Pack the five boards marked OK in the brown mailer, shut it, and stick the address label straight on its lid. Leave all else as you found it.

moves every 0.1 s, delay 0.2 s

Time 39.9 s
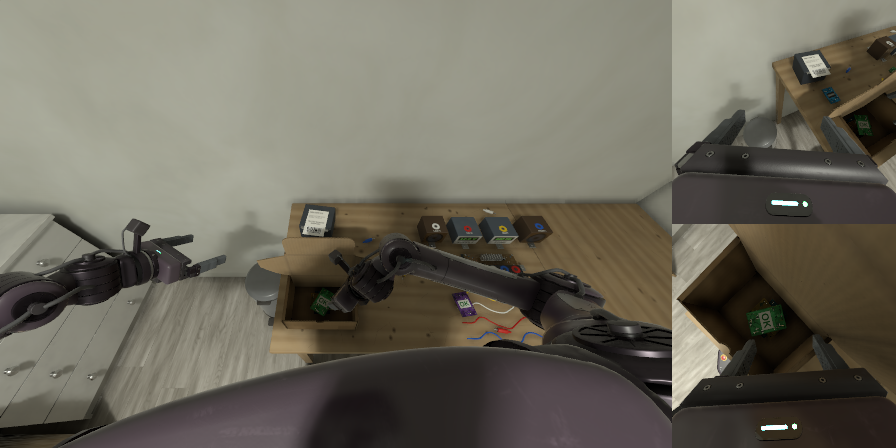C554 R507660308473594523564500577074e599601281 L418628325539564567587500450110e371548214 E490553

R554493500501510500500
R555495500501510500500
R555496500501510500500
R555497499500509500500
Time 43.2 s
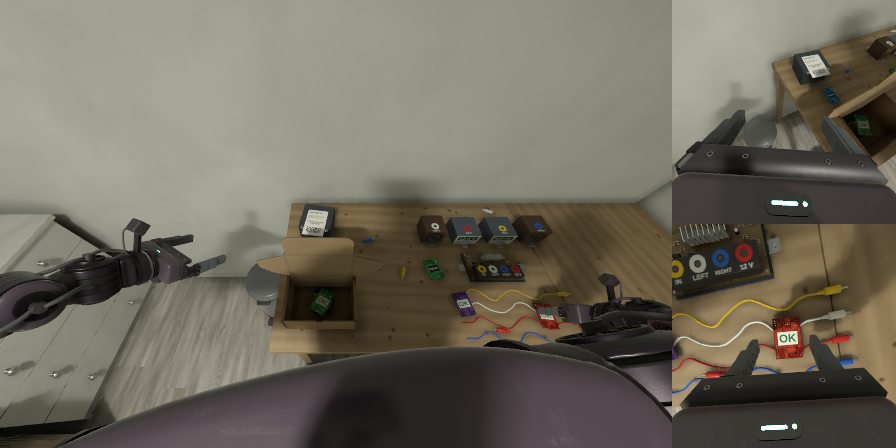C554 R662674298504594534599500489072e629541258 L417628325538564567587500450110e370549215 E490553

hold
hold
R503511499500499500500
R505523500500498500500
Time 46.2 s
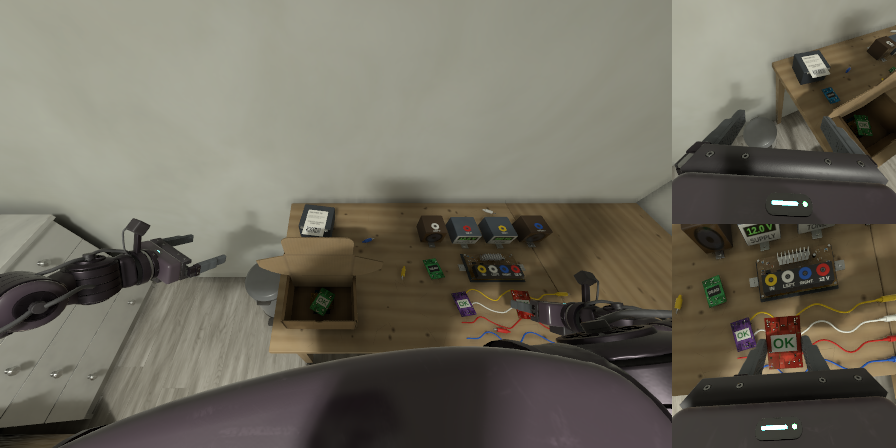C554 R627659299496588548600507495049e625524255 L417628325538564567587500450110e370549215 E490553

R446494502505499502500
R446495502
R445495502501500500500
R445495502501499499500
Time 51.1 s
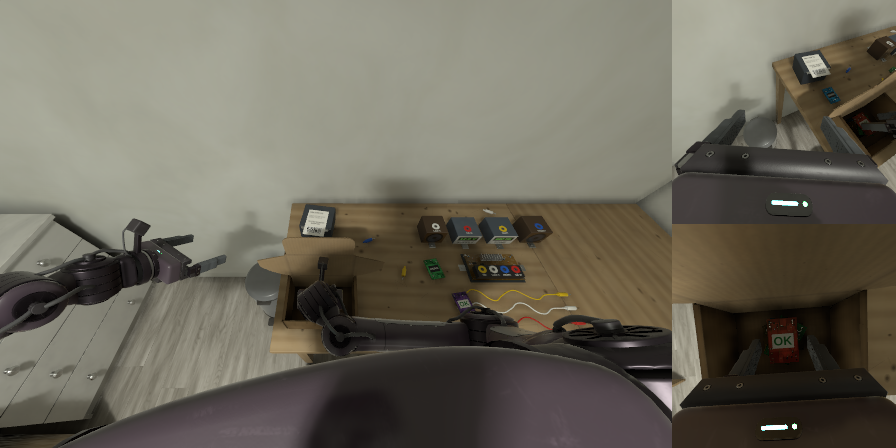C554 R492668307499594535600500501066e575619270 L418628325539564567587500450110e371548214 E490553

R546487496511497503500
R549496496511496503500
R550501496510497503500
R550503495508497502500
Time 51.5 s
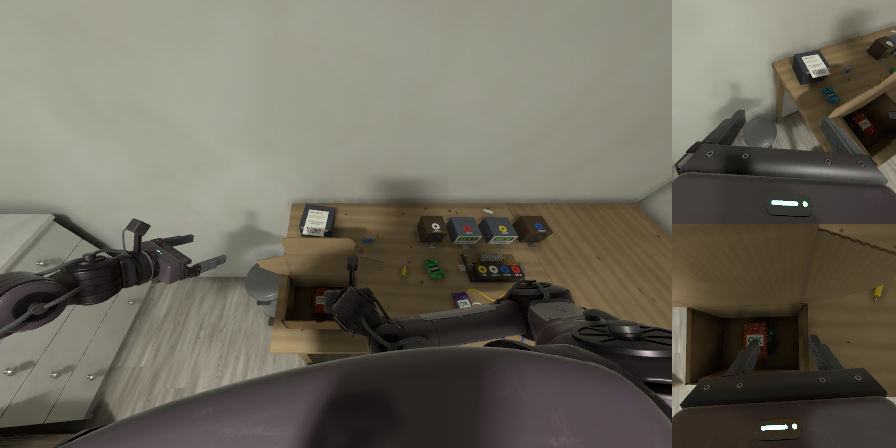C554 R510659306494588547600503507072e594606279 L418628325539564567587500450110e371548214 E490553

R550504495506497501500
R550506494503498499500
R551508494500498497500
R551508495498498496500
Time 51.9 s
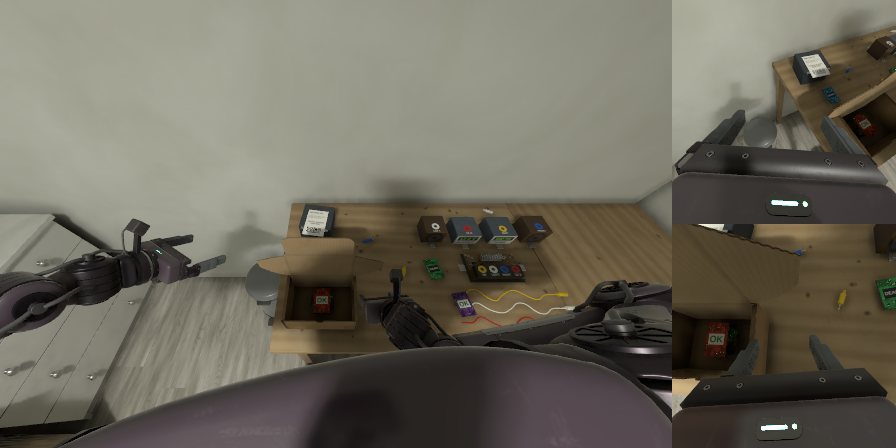C554 R532660304489582556599505512072e615588272 L418628325539564567587500450110e371548214 E490553

R551508496497499496500
R551508497497499496500
R552507498496499496500
R551505501495499498500
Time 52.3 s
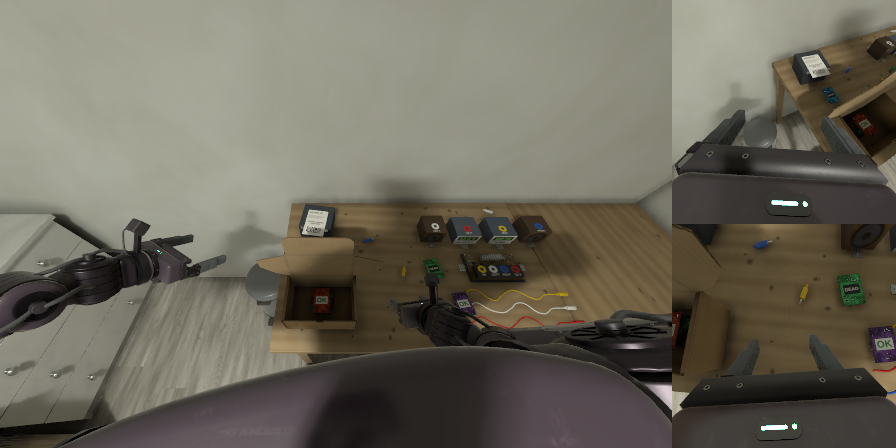C554 R554664303493584553599499514072e627566263 L418628325539564567587500450110e370549215 E490553

R551504502493499499500
R551504503492499500500
R551504504492500500500e500475486
R550506505492500500500
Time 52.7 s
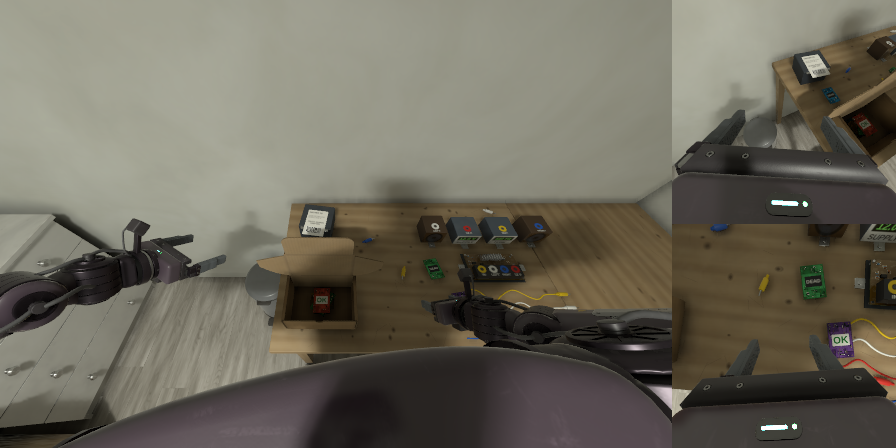C554 R577666304495589545599498516072e629547258 L418628325539564567587500450110e370549215 E490553

R546509505492499500500
R535514503494499500500
R522516503
R509511501
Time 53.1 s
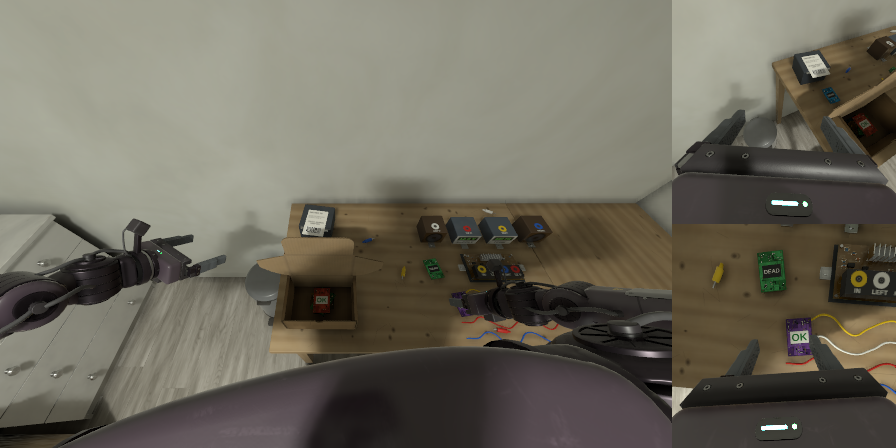C554 R598670306494594535599500517072e629539254 L418628325539564567587500450110e370549215 E490553

R502503499
hold
hold
hold
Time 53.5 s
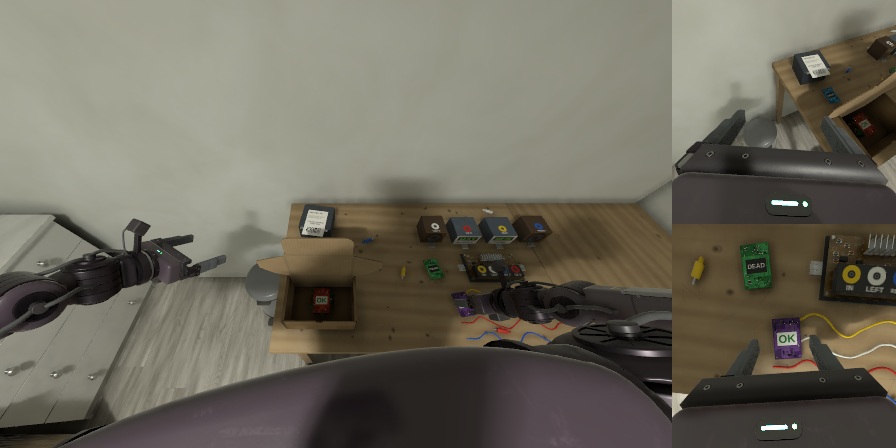C554 R602674307494594534599500517072e629542255 L417628325539564567587500450110e370549214 E490553

hold
hold
R499500499
hold
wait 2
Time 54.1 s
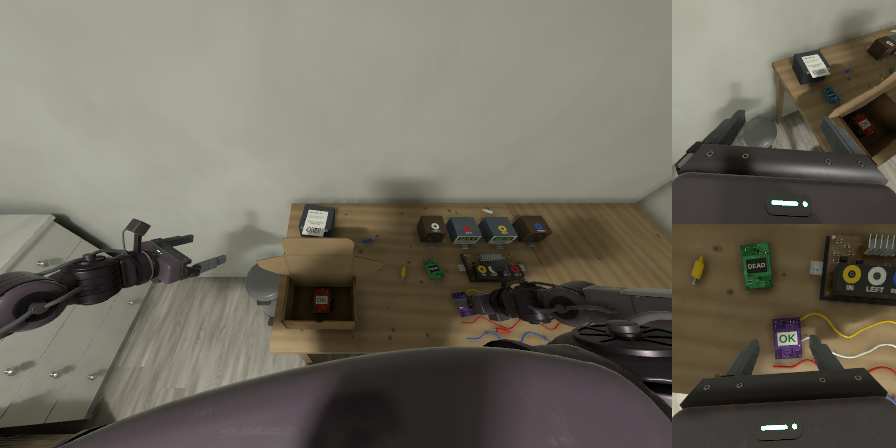C554 R602674307494594534599500517072e629542255 L418628325539564567587500450110e370549215 E490553

R501510500
R502521500
R502525500
R502523500
R501514499
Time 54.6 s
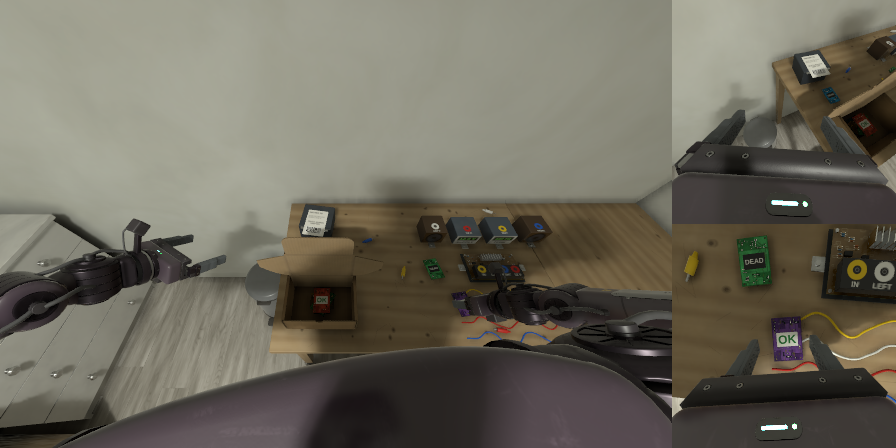C554 R602679307494594534599500517072e630546257 L418628325539564567587500450110e370549215 E490553

hold
hold
R500498499500500500472
hold
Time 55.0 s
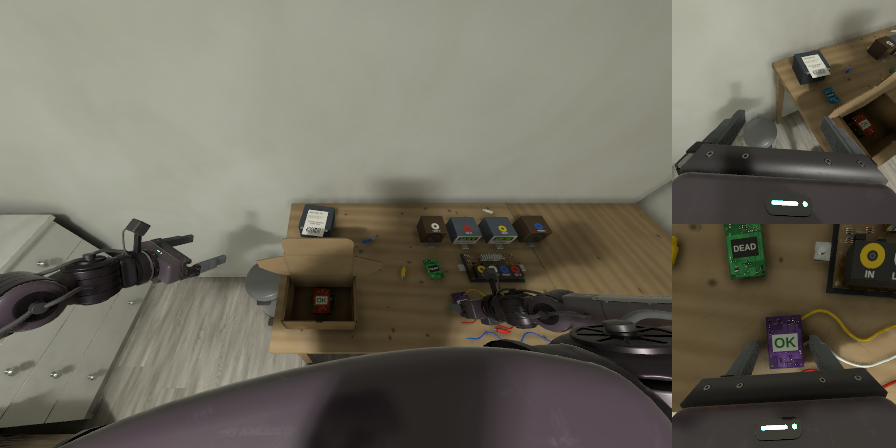C554 R602686307494594534599500517072e629551259 L417628325538564567587500450110e370549214 E490553

hold
hold
hold
hold
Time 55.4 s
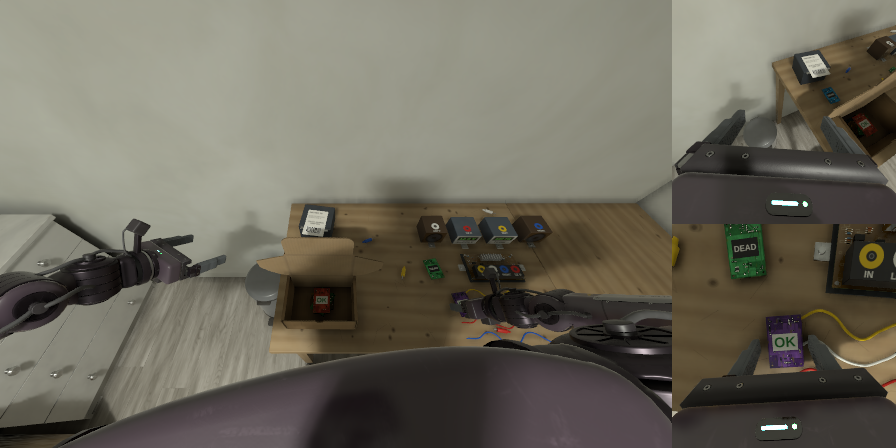C554 R603685307494594533599500517061e629551259 L418628325539564567587500450110e370549215 E490553

R499498499
R492488498501500500493
R482477496501500500504
R469474494502501501500
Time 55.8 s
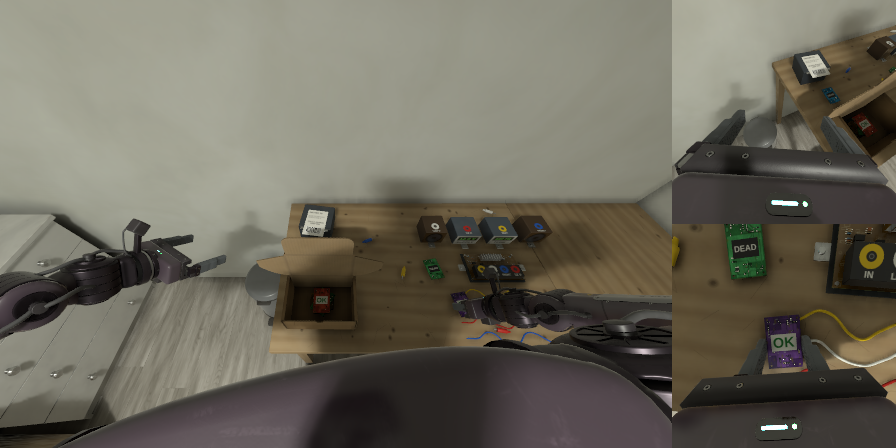C554 R602685307494594533599500517049e629551259 L418628325539564567587500450110e370549215 E490553

R457475492504501502500
R451477492505501502500
R451480492505501502500
R450482493505501503500
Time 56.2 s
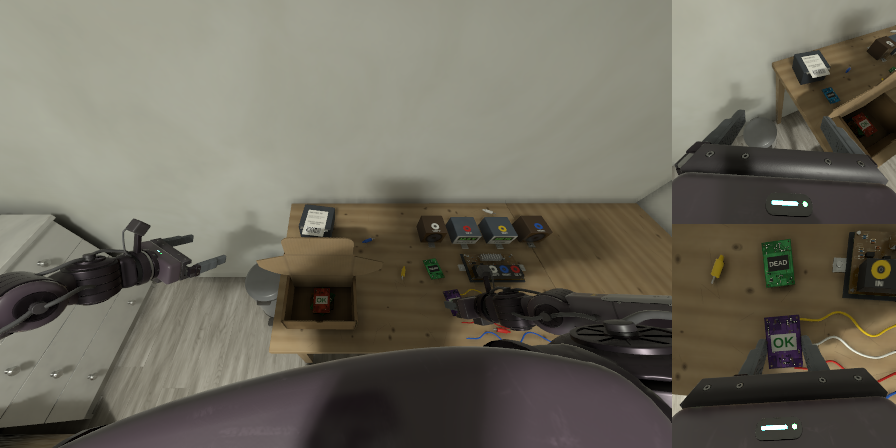C554 R589675305493593537599501516049e629546257 L418628325539564567587500450110e370549215 E490553

R450483493505501503500
R450483494505501502500
R450484495504501500500
R450486497503501499500
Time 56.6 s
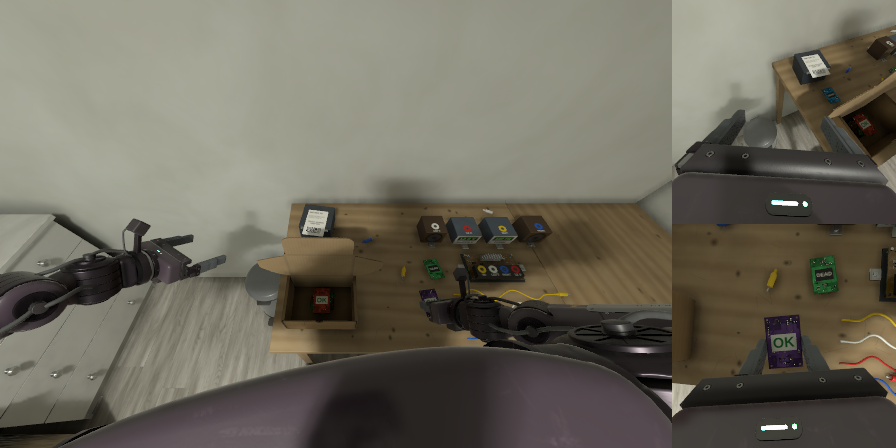C554 R567666302490589544599504514049e629550259 L418628325539564567587500450110e370549215 E490553

R449487500502502497500
R449489502501502496500e479555525
R450490504501503496500e471556527
R450493505501503497500e464559520
